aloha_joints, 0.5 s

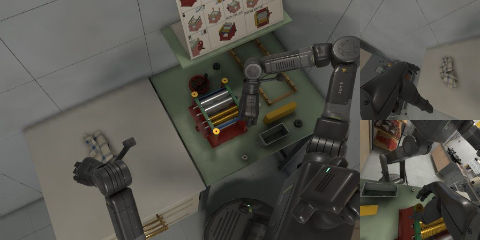R joints -23 104 7 114 134 -72 -99, 272 -343 151, -1 -1 -100, -39 92 -1, 34, tips 14 22 124, 24 70 125, 6 71 126, -10 40 66, -21 39 60. L joints 89 22 -47 76 49 -102 36, 597 153 386, 0 0 -100, -100 0 0, 96, tips 15 12 123, 21 -106 124, 4 -106 125, -13 -107 122, -28 -104 102. Torso joints 381. Base. Camera 241 254 1329, 22 -36 -91, -89 -45 -3
[1.556, 0.378, -0.826, 1.319, 0.850, -1.787, 0.623, 1.00, 0.015, 0.012, 0.123, 0.021, -0.106, 0.124, 0.004, -0.106, 0.125, -0.013, -0.107, 0.122, -0.028, -0.104, 0.102, -0.405, 1.821, 0.130, 1.986, 2.346, -1.261, -1.734, 0.35, 0.014, 0.022, 0.124, 0.024, 0.070, 0.125, 0.006, 0.071, 0.126, -0.010, 0.040, 0.066, -0.021, 0.039, 0.060, 0.381, 0.000, 0.000, 0.000]

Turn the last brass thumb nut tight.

[1.555, 0.380, -0.825, 1.317, 0.851, -1.785, 0.620, 1.00, 0.015, 0.012, 0.123, 0.021, -0.106, 0.124, 0.004, -0.106, 0.125, -0.013, -0.107, 0.122, -0.028, -0.104, 0.102, -0.405, 1.827, 0.135, 2.066, 2.333, -1.205, -1.669, 0.27, 0.016, 0.026, 0.124, 0.024, 0.070, 0.125, 0.006, 0.072, 0.126, -0.010, 0.040, 0.066, -0.021, 0.039, 0.059, 0.381, 0.000, 0.000, 0.000]
